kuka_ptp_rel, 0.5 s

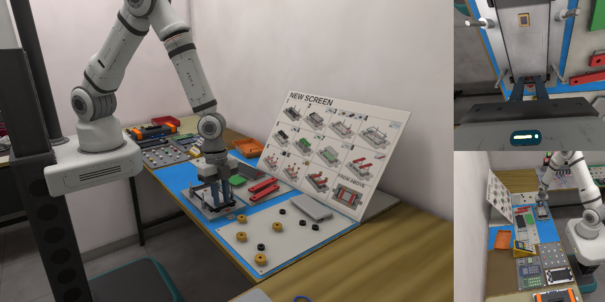R joints 59 38 120 -19 15 49, 291 -423 854, 0 -16 -99, 100 0 0, 22. Torso joints 543. Base. Camera -90 -1068 1305, 49 79 -37, 84 -54 -3

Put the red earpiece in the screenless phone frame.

PTP_REL {A1 -0.66, A2 -5.15, A3 1.29, A4 3.50, A5 3.78, A6 -3.02}
GRIP(21.9)
